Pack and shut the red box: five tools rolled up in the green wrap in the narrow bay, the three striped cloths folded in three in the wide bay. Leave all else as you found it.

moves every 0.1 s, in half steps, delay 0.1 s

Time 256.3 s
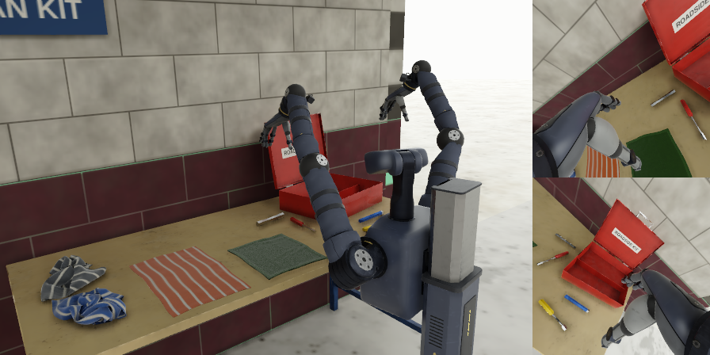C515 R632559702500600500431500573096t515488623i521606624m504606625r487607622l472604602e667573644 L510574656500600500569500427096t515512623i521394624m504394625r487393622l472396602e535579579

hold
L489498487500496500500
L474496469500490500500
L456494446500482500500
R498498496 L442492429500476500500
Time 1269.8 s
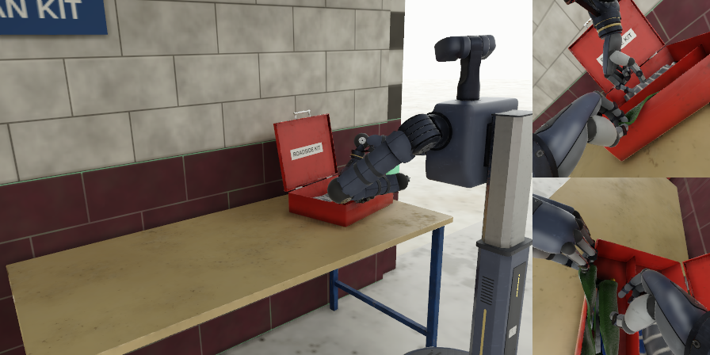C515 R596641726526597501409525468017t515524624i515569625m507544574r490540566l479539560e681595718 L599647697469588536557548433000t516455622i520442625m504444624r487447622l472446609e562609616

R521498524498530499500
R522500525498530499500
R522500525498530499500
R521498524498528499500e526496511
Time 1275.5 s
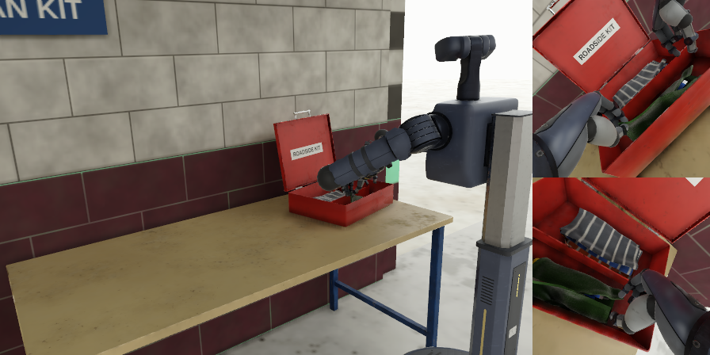C515 R620641751515594470438532572017t515524624i515569625m507544574r490540566l479539560e704597723 L590641706487597521551525418000t516456622i520442625m504444624r487447622l472446609e553598616

R508510502496526491500
R506512501496526491500
R506510501496526491500
R506510501496526491500
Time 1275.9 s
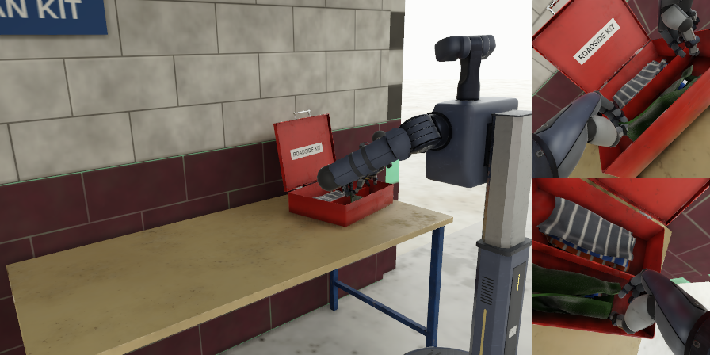C515 R621643752515592464456539581017t515524624i515569625m507544574r490540566l479539560e701597722 L590641706487597521551525418000t516456622i520442625m504444624r487447622l472446609e553598616

R506510501496526491500
R508512502497526489500
R508510502496526491500
R508510502496526491500
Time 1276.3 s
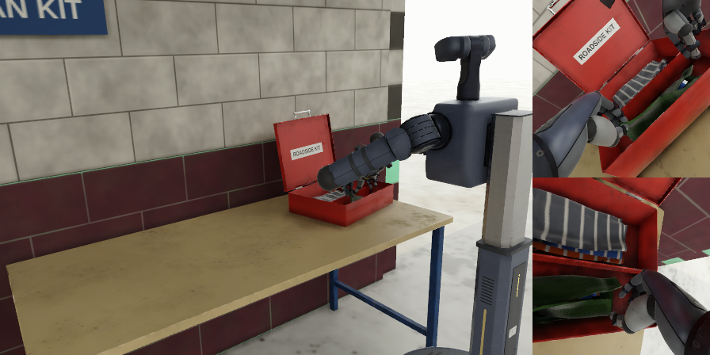C515 R623645752513590459476543587017t515524624i515569625m507544574r490540566l479539560e698598721 L590641706487597521551525418000t516456622i520442625m504444624r487447622l472446609e553598616

R506510501496524491500
R506512501496524491500
R509514501496526491500
R507518500495524492500e488498500
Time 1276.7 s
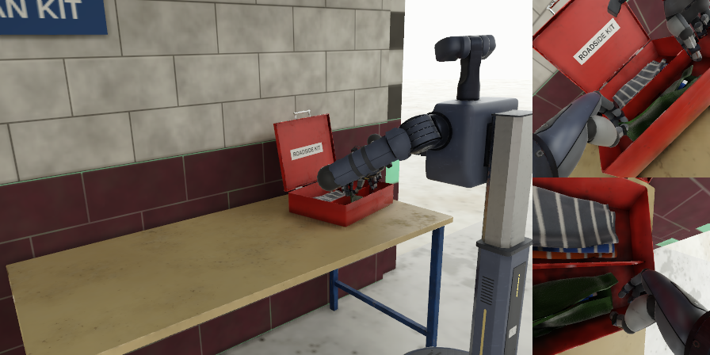C515 R624648752511588453496547588017t515524624i515569625m507544574r490540566l479539560e695598721 L590641706487597521551525418000t516456622i520442625m504444624r487447622l472446609e553598616

R508524498493522491500
R508526498492522493500
R508528498491522495500
R508528498493518496500
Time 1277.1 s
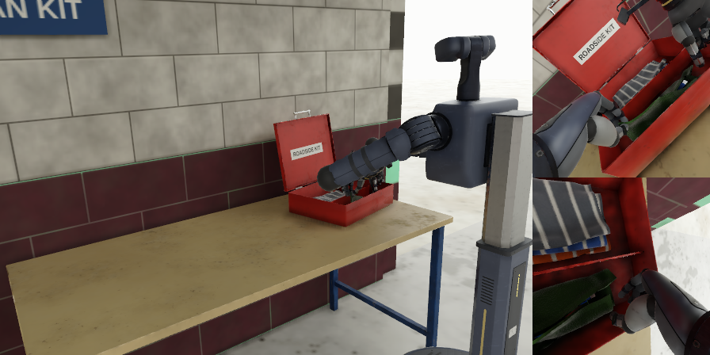C515 R626653751507585448514551585017t515524624i515569625m507544574r490540566l479539560e692598720 L590641706487597521551524418000t516456622i520442625m504444624r487447622l472446609e553598616

R508524498494516494500
R507518497496512495500
R504510498497508498500
R503506499498504499500
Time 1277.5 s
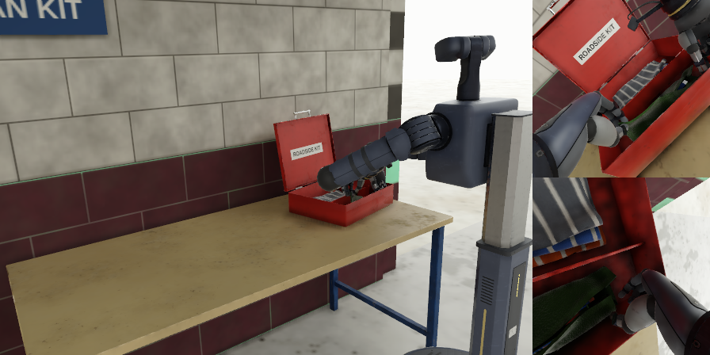C515 R627658751503582443526554580017t515524624i515569625m507544574r490540566l479539560e690600718 L590641706487597521551525418000t516456622i520442625m504444624r487447622l472446609e553598616

R500502500
hold
hold
R500502500
R503506499
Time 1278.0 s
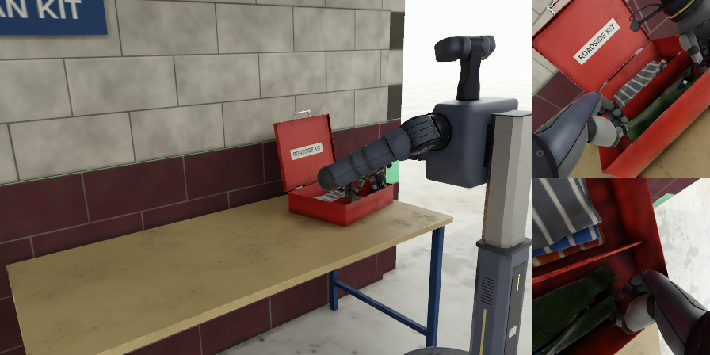C515 R628658751503582442528555579017t515524624i515569625m507544574r490540566l479539560e689600718 L590641706487597521551524418000t516456622i520442625m504444624r487447622l472446609e553598616

R504508498
R504508498
R502508497
R502508497
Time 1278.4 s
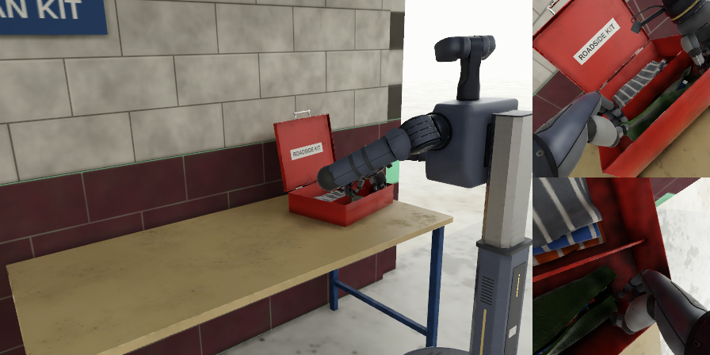C515 R628660750503582442528555579017t515524624i515569625m507544574r490540566l479539560e690601718 L590641706487597521551524418000t516456622i520442625m504444624r487447622l472446609e553598616

R498504496
R496502495
R495500492
R495500492
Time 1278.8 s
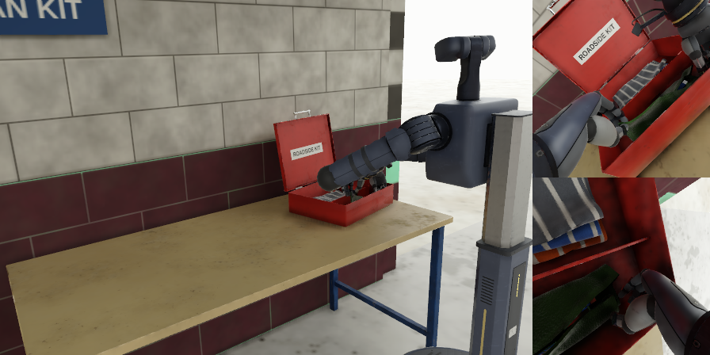C515 R628661750503582442528555579017t515524624i515569625m507544574r490540566l479539560e690601717 L590641706487597521551524418000t516456622i520442625m504444624r487447622l472446609e553598616

R495500492
R495500492
R493500491
R494500494
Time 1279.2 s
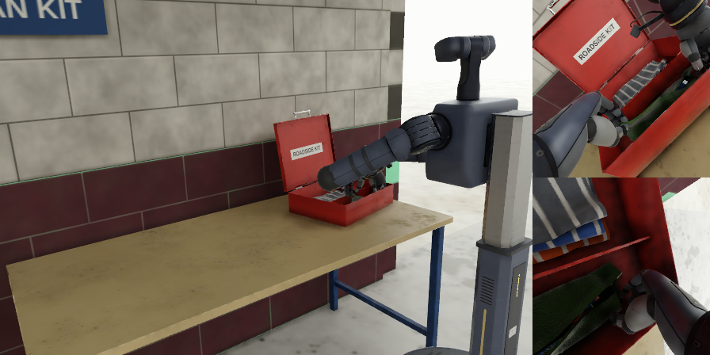C515 R627661748503582442528555579017t515524624i515569625m507544574r490540566l479539560e689602717 L590641706487597521551524418000t516456622i520442625m504444624r487447622l472446609e553598616

R498500496
hold
hold
hold
R498500499t500505500i500496500
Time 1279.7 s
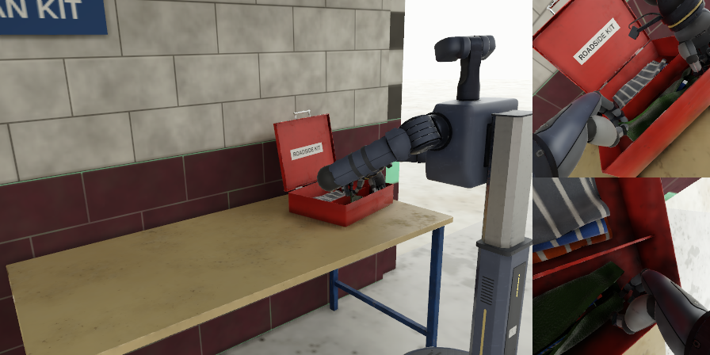C515 R626661747503582442528555579017t515524624i515569625m507544574r490540566l479539560e689602717 L590641706487597521551525418000t516456622i520442625m504444624r487447622l472446609e553598616

hold
R497498498t500505500i500496500
Rt500504500i500496500
R498498499i500496500
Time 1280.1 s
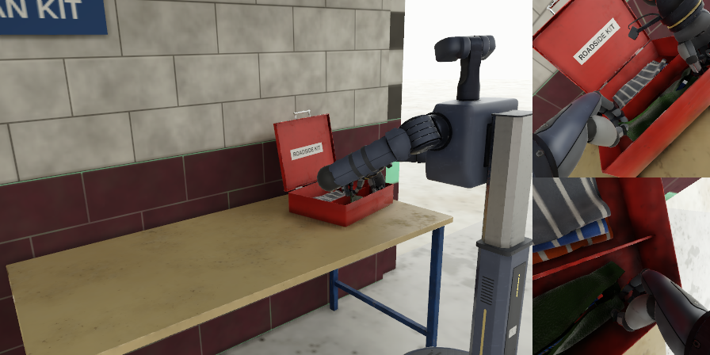C515 R626661747503582442528555579010t515530624i515565625m507544574r490540566l479539560e689602717 L590641706487597521551524418000t516456622i520442625m504444624r487447622l472446609e553598616

R498500499t500504500i500496500
R498500499i500495500
Rt500504500i501495500
Rt500504500i500500499
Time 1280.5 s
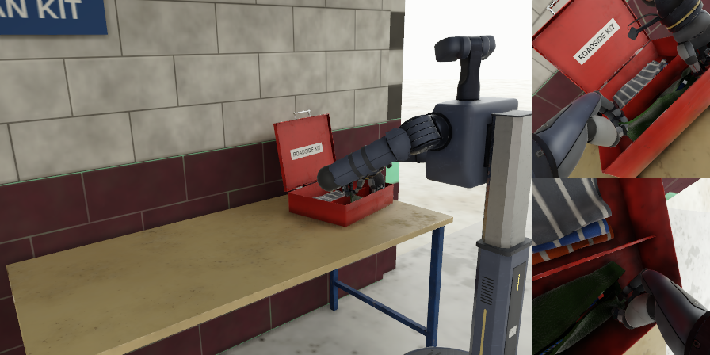C515 R625661747503582442528555579004t515533624i515560626m507544574r490540566l479539560e688602717 L590641706487597521551524418000t516456622i520442625m504444624r487447622l472446609e553598616

Rt500504500i500501500
Rt500505500
Rt500505500
Rt500505500
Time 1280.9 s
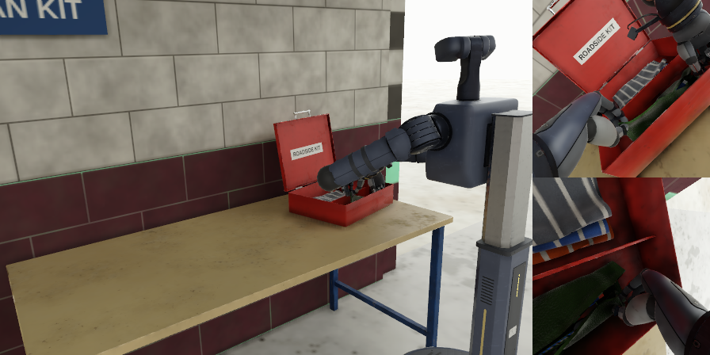C515 R625661747503582442528555579000t516537625i516561626m507544575r490540566l479539560e688602717 L590641706487597521551525418000t516456622i520442625m504444624r487447622l472446609e553598616

Rt500506500
Rt500507500
Rt500507499
Rt500506498i501495499
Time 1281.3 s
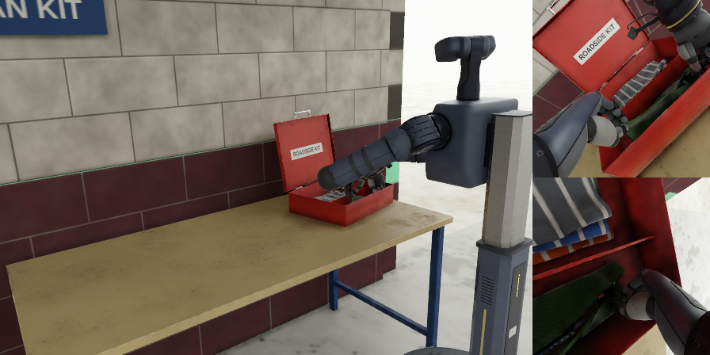C515 R625661747503582442528555579000t515541626i516561626m507544575r490540566l479539560e688602717 L590641706487597521551525418000t516456622i520442625m504444624r487447622l472446609e553598616

Rt501513495i502487496m500500498r500500498l500501498
Rt501519493i503481494m500500497r500500497l501500497
Rt501521492i503481493m500500497l501500497
Ri503481493m500500497r500500497l501500497
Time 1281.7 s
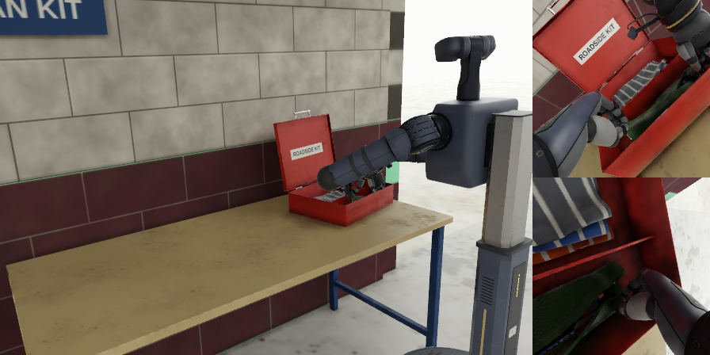C515 R625661747503582442528555579000t516542625i516559626m507544572r490540564l479539557e688602717 L590641706487597521551525418000t516456622i520442625m504444624r487447622l472446609e553598616

Rm500500497r500500497
Rm500500497r500500497l500500498
Rm500500497r500500497l500500498
Rm500500497l500500498
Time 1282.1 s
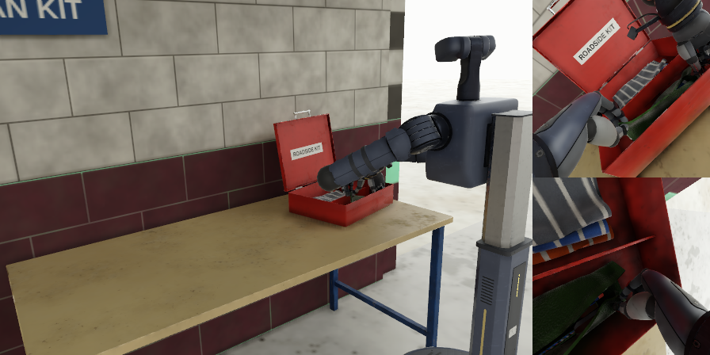C515 R625661747503582442528555579000t516542625i516558626m507544569r491540560l479539554e688602717 L590641706487597521551525418000t516456622i520442625m504444624r487447622l472446609e553598616

R502498501503502499500m500500497r500501497l500501498
R502492501m500500497
R503488499504500500500m500500497l500501499
R503486499504500500500m500501498r499501499l500501499
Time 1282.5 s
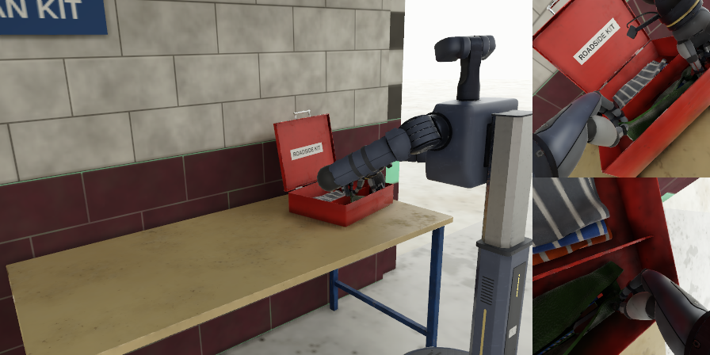C515 R625660747503582443529554579000t516543625i516559626m507544565r491541557l479540552e689602717 L590641706487597521551524418000t516456622i520442625m504444624r487447622l472446609e553598616

R504484500505500499500
R503482502507502500500m500501499r499501499l500501499
R502482501506502501500r500501499
R503484499506500501500
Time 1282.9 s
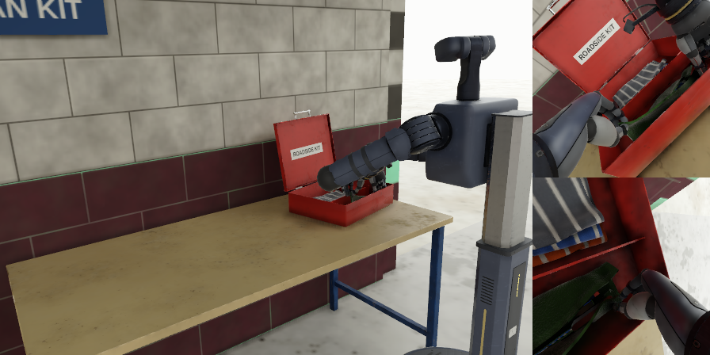C515 R626656747502585447529550582000t516543625i516559626m507545563r490542556l478542551e691602718 L590641706487597521551524418000t516456622i520442625m504444624r487447622l472446609e553598616

R502484501506498501500r500501499
R502484501506498501500
R504482500506500501500
R504482500508500502500
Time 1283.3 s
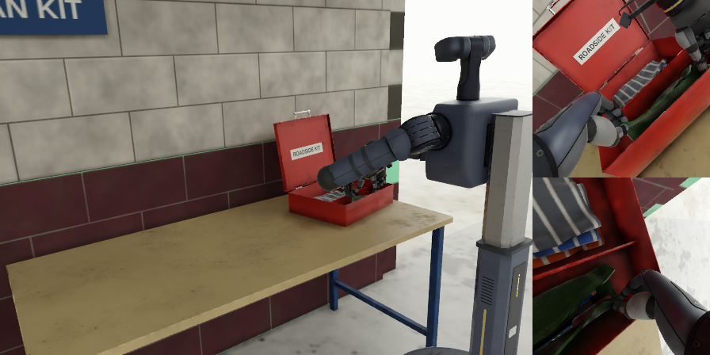C515 R626653747502587452528546584000t516543625i516559626m507545563r490543556l478542551e693602718 L590641706487597521551524418000t516456622i520442625m504444624r487447622l472446609e553598616

R503484499508500502500
R503484499506498501500
R502486501506498501500
R502486501506500501500
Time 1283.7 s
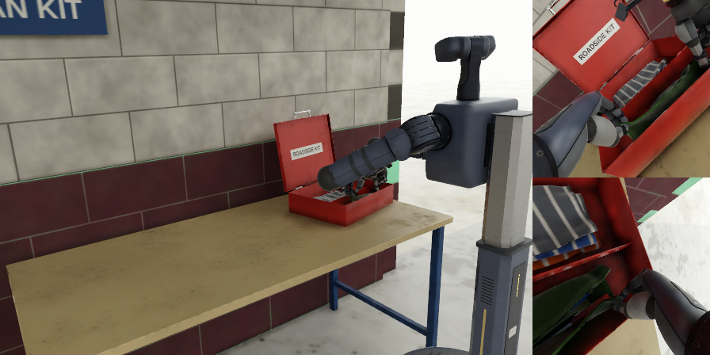C515 R627650748501590456527542587000t516543625i516559626m507545563r490543556l478542551e696602719 L590641706487597521551525418000t516456622i520442625m504444624r487447622l472446609e553598616

R501490498504500500500
R501494498503500499500
R500496500
hold
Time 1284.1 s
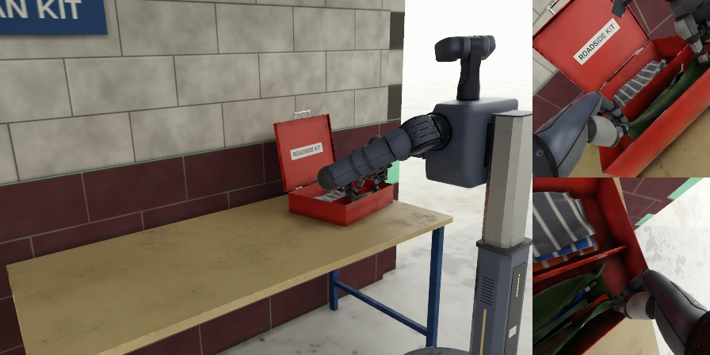C515 R627648748501591459527539588000t516543625i516559626m507545563r490543556l478542551e697601719 L590641706487597521551525418000t516456622i520442625m504444624r487447622l472446609e553598616

hold
hold
hold
hold
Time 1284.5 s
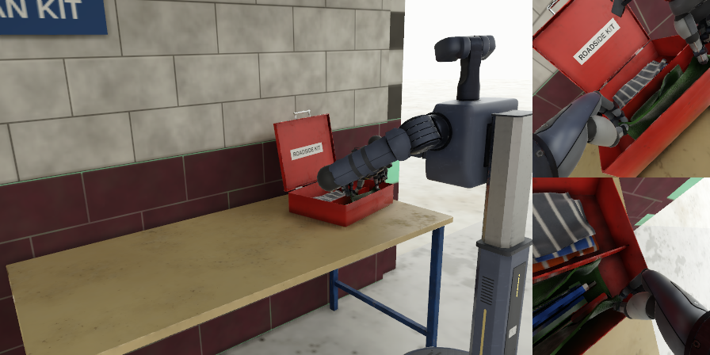C515 R627648748501591459527539588000t516543625i516559626m507545563r490543556l478542551e697601719 L590641706487597521551524418000t516456622i520442625m504444624r487447622l472446609e553598616

hold
hold
hold
hold
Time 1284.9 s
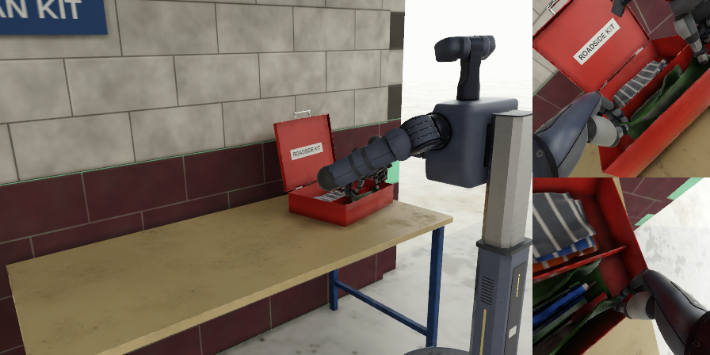C515 R627648748501591459527539588000t516543625i516559626m507545563r490543556l478542551e697601719 L590641706487597521551524418000t516456622i520442625m504444624r487447622l472446609e553598616

hold
hold
hold
hold
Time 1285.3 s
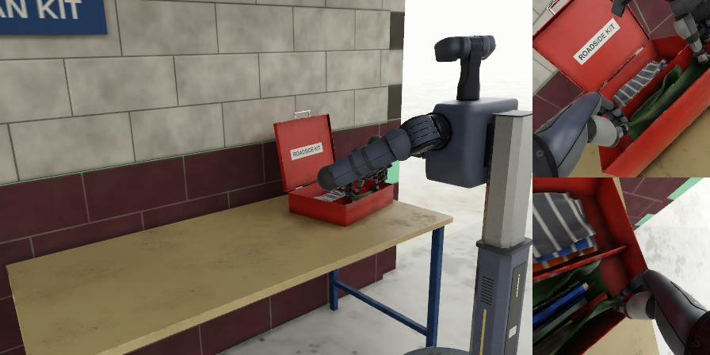C515 R627648748501591459527539588000t516543625i516559626m507545563r490543556l478542551e697601719 L590641706487597521551524418000t516456622i520442625m504444624r487447622l472446609e553598616

hold
hold
hold
hold
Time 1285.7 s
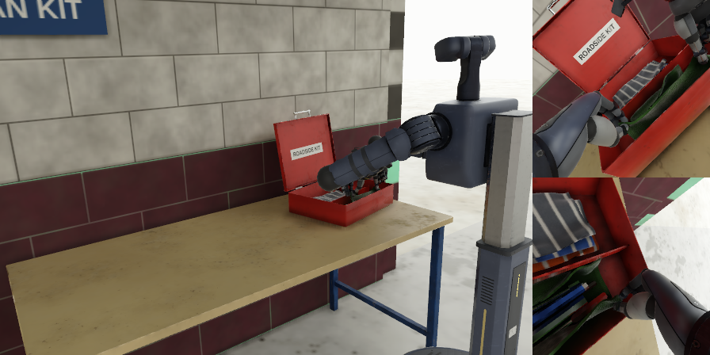C515 R627648748501591459527539588000t516543625i516559626m507545563r490543556l478542551e697601719 L590641706487597521551524418000t516456622i520442625m504444624r487447622l472446609e553598616

hold
hold
R502500501502498501500
R503496499507494504500 L503500499502498501500
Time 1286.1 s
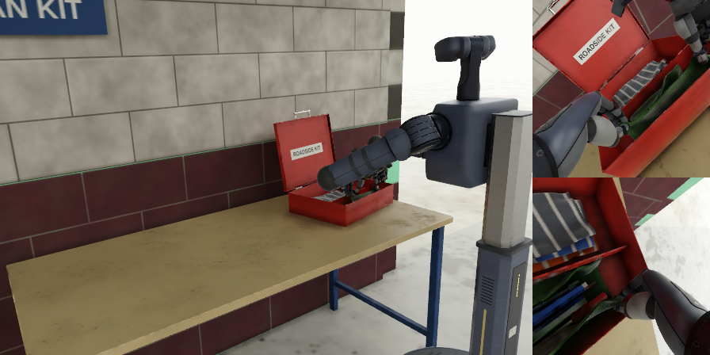C515 R627648748501591459527539588000t516543625i516559626m507545563r490543556l478542551e697601719 L590641706487597521551524418000t516456622i520442625m504444624r487447622l472446609e553598616

R505494496512490507500e527500505 L504500498
R506492494515488509500 L505500496502498501500
R505492496514488511500 L503500495
R505492496513488510500 L505500496503498502500
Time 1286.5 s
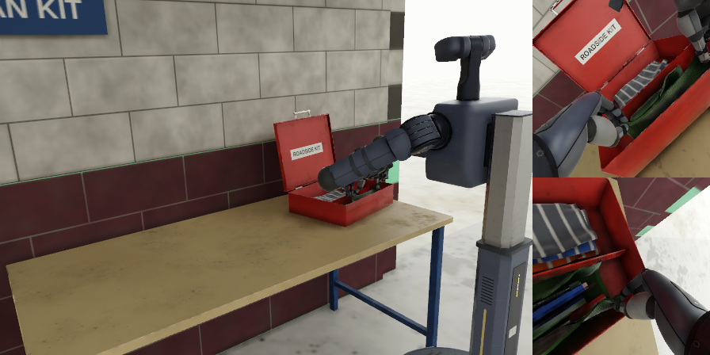C515 R628647747498595468518532593000t516543625i516559626m507545563r490543556l478542551e702601720 L590641705486597522552526419000t516456622i520442625m504444624r487447622l472446609e553598616

R505492496514488508500 L504500498
R503492495515488509500 L504500498
R505494496514488511500 L503498495502498501500
R505494496513488510500 L503498495503498502500
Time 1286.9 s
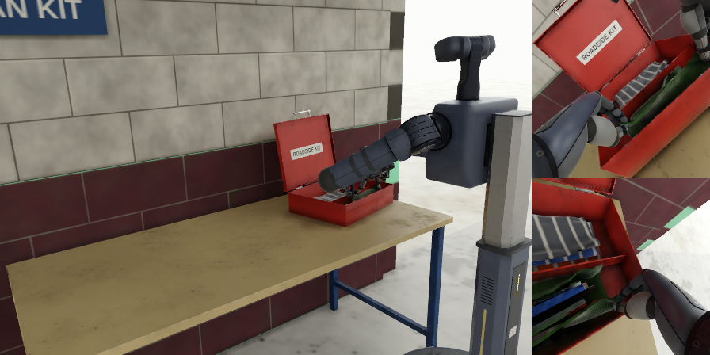C515 R629645747494597478507522597000t516543625i516559626m507545563r490543556l478542551e709603720 L591641705485596523553528420000t516456622i520442625m504444624r487447622l472446609e554599616

R505492496514488508500 L505500496
R506494494514486511500 L505502496502498504500
R507496492513484513500 L506502494506498506500
R510498492513484513500 L510502492507498504500
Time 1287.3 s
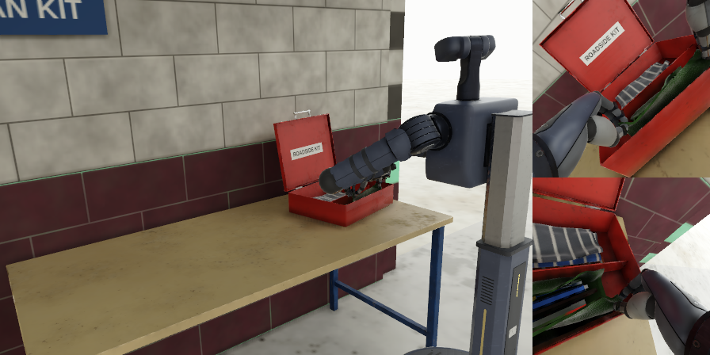C515 R629644746488598488496512599000t516543625i516559626m507545563r490543556l478542551e716603719 L592641704483595525553531421000t516456622i520442625m504444624r487447622l472446609e554600616

R511498490513484513500 L510502492507498504500
R510498492515484514500 L507502492507498504500
R507498492514484515500 L507502492507498504500
R508498491512484514500 L507502492506498506500
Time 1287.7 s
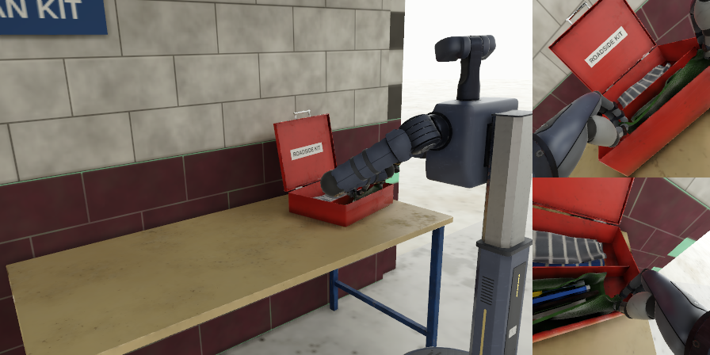C515 R631643745479598496483500599000t516543625i516559626m507545563r490543556l478542551e725604718 L593642702479593530553537424000t516455622i520442625m504444624r487447622l472446609e555602615

R510498492513486513500 L509502493506498506500
R510498492513486513500e542490492 L509502493507498504500
R510500492513484513500 L507504492507498504500
R509502493514484515500 L507506492506498506500
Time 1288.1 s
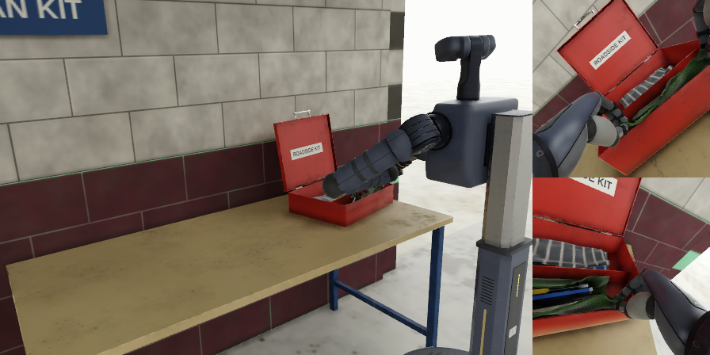C515 R633643743470595503472488595000t516544625i516559626m507545563r490543556l478542551e734603715 L595642701475591534553542427000t516455622i520442625m504444624r487447622l472446609e557604615

R509506493514484515500 L507508492508496507500e507508504
R510506494512486514500 L509508493509496505500
R509506493512486514500 L509508493508496507500
R507504492514484515500 L507508492508496507500
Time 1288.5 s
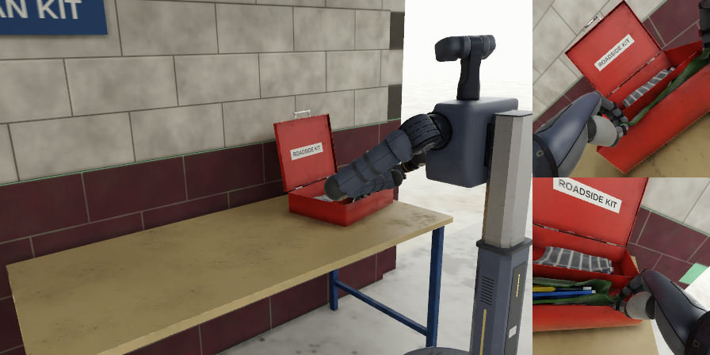C515 R634644742459591509464475590000t516544625i516559626m507545563r490543556l478542551e743602712 L596644700471587539553549430000t516455622i520442625m504444624r487447622l472446609e559606615

R509506493514484515500 L507508492508498507500
R509506493512484514500 L507508492508498507500
R509508493512484514500 L507508492510496506500
R509506493514484515500 L507510492509496505500
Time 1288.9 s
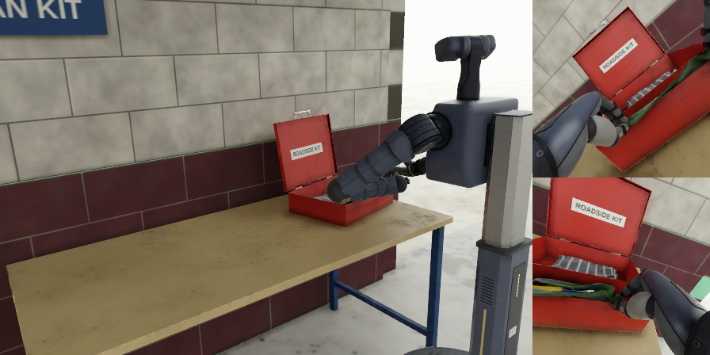C515 R635645741448585512456462581000t516544625i516559626m507545563r490543556l478542551e750602708 L598645698465583543552556435000t516455622i520442625m504444624r487447622l472446609e561609615

R509506493512486514500 L509508493508498507500
R507504497508492510500
hold
hold
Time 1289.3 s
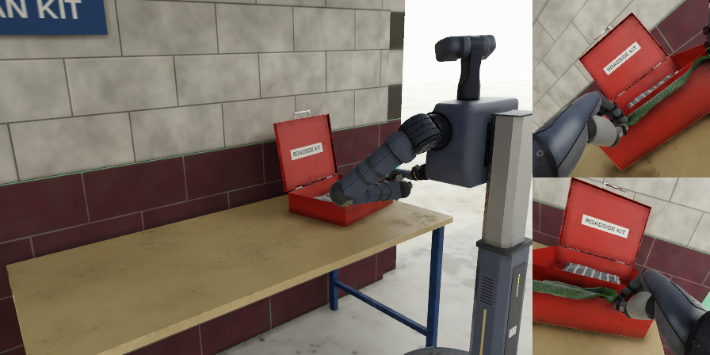C515 R637645740440579514453452574000t516544625i516559626m507545563r490543556l478542551e755604703 L599646697462580547550560438000t516455622i520442625m504444624r487447622l472446609e563612615

hold
hold
L501504498503500502500t501488495i500511496m501504499
L503506495505500503500t503480490i500516494m501507497
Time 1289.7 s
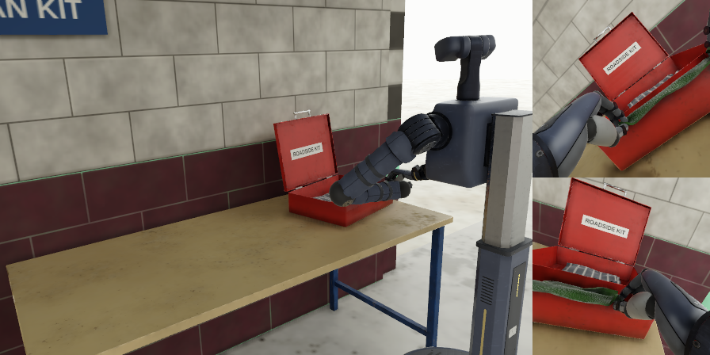C515 R637645740440579514454452574000t516544625i516559626m507545563r490543556l478542551e755604703 L599646697462579547550561438000t516455622i520442625m504444624r487447622l472446609e563612615

L505508496505500503500t503478489i499516493
L504508498504500505500t502479489
Lt501488494i499510496m500502498r500497500l500496500
Lt500506500i500500499m500494500r500492500l500490500
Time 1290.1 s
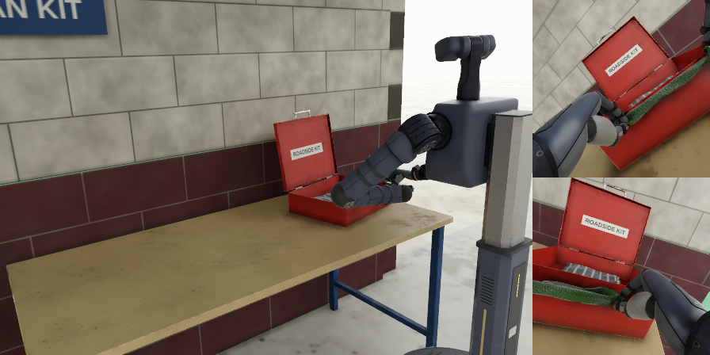C515 R637645740440579514454452574000t516544625i516559626m507545563r490543556l478542551e755604703 L600648697459577550548564441000t516454622i520441625m504445624r487447622l472446609e564613614

Lt499518503i501493500m500489501r500487500l501490500
Lt499520503i500491500m500489501r500492500l500493500
Lr500493500l500493500
Lt500505500m500498500
